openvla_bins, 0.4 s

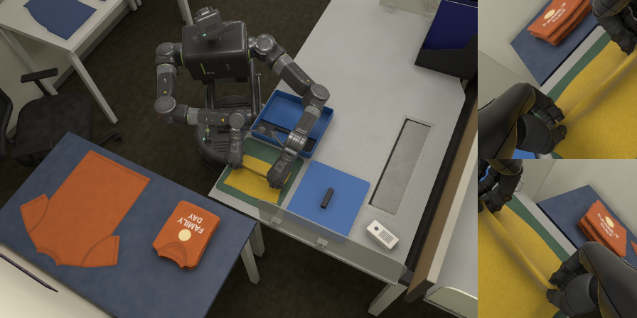R 6 29 1744, 11 52 85, -24 84 -49, 0, tips 15 36 124, 21 49 125, 4 46 125, -13 47 122, -28 49 109. L 153 93 1688, 9 52 85, 69 -65 32, 0, tips 16 -43 122, 21 -56 125, 4 -54 124, -12 -51 122, -27 -53 109. Base. Camera 1561, -11 -50 -86

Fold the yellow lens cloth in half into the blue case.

128 127 126 128 128 128 0 128 129 127 128 128 128 128 128 128 128 128 128 128 128 128 128 127 126 128 128 128 0 128 128 128 128 128 128 128 128 128 128 129 128 128 128 128 128 128 128
